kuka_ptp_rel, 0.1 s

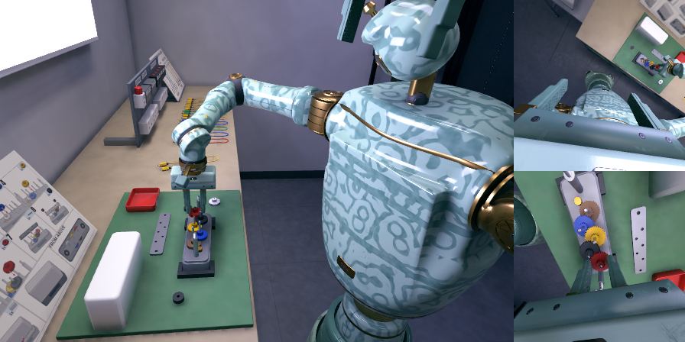R joints 101 69 -103 119 -123 96 132, 409 -322 114, 1 0 -100, 94 -35 0, 28. L joints 170 23 -102 82 -91 144 -173, 298 107 595, 17 0 -99, 0 -100 0, 110. Torso joints 330. Base. Camera 594 389 631, -40 -78 -48, -90 44 4

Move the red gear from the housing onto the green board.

R: PTP_REL {A1 0.01, A2 -0.06, A3 -0.07, A4 0.12, A5 -0.27, A6 -0.01, A7 -0.01}
